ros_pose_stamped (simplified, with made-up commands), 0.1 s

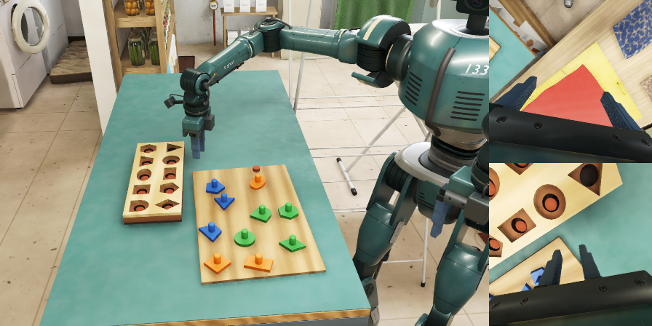R 430 -510 67, 0 -1 -100, -84 -54 1, 30. L 479 254 240, 0 0 -100, 0 100 0, 110. Base. Camera 1133 421 755, -58 -62 -53, -73 69 0
right_pose: {position: {x: 0.4304, y: -0.5103, z: 0.0668}, orientation: {x: 0.878, y: -0.478, z: 0.001, w: 0.007}}
right_gripper: {position: 0.0298}
left_pose: {position: {x: 0.4794, y: 0.2539, z: 0.2397}, orientation: {x: 0.001, y: -1.000, z: 0.001, w: 0.000}}
left_gripper: {position: 0.1100}
base: {forward: 0.0000, left: 0.0000, turn_left: 0.000}

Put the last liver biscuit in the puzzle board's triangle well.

right_pose: {position: {x: 0.3953, y: -0.4737, z: 0.0660}, orientation: {x: 0.881, y: -0.473, z: 0.001, w: 0.006}}
left_pose: {position: {x: 0.4795, y: 0.2539, z: 0.2396}, orientation: {x: 0.001, y: -1.000, z: 0.000, w: 0.000}}
base: {forward: 0.0001, left: 0.0000, turn_left: 0.000}
